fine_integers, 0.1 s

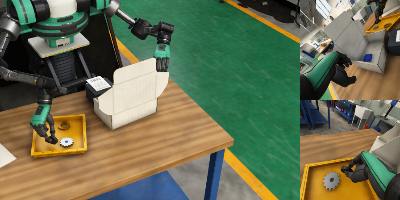R 638 -352 901, 30 16 -94, 45 -89 -1, 0, tips 15 37 124, 16 56 125, 6 45 63, -10 42 57, -22 41 52. L 589 214 993, 18 -19 -97, -68 69 -26, 39, tips 15 -20 125, 21 -74 125, 4 -74 125, -13 -75 121, -28 -77 109. Base. Camera 1874 -770 1973, -66 49 -57, 58 81 2
63810,-35175,90063,-29294,-6966,-5139,0,1547,3709,12389,1639,5644,12526,647,4475,6304,-1024,4203,5665,-2163,4126,5151,58944,21355,99293,-11532,27965,-3676,3931,1455,-1982,12453,2079,-7394,12522,369,-7433,12523,-1300,-7471,12113,-2759,-7657,10883,0,0,0

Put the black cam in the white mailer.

63671,-34901,94420,-29250,-7090,-5127,0,1854,5335,11778,1955,3929,11826,644,4454,6297,-1050,4211,5662,-2114,4108,5153,58919,21372,99328,-11530,27959,-3680,3945,1471,-2051,12455,2075,-7349,12522,372,-7439,12520,-1304,-7476,12109,-2712,-7602,10920,-8,3,2
